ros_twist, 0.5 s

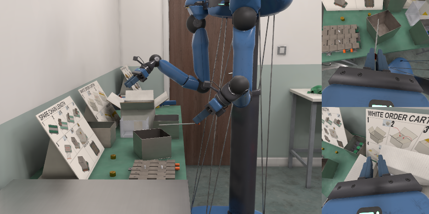R 484 -286 267, 82 8 -57, 10 -99 0, 19. L 414 348 186, 53 -53 -67, -71 -70 -1, 11. Base. Camera 1133 1510 512, -42 -89 -19, -90 43 -1

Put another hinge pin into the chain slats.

right_twist: {linear: {x: 0.000, y: 0.000, z: 0.000}, angular: {x: 0.00, y: 0.00, z: 0.00}}
right_gripper: {position: 0.019}
left_twist: {linear: {x: -0.003, y: 0.266, z: -0.052}, angular: {x: -0.11, y: -0.11, z: 0.41}}
left_gripper: {position: 0.000}
cmd_vel: {linear: {x: 0.000, y: 0.000}, angular: {z: 0.000}}
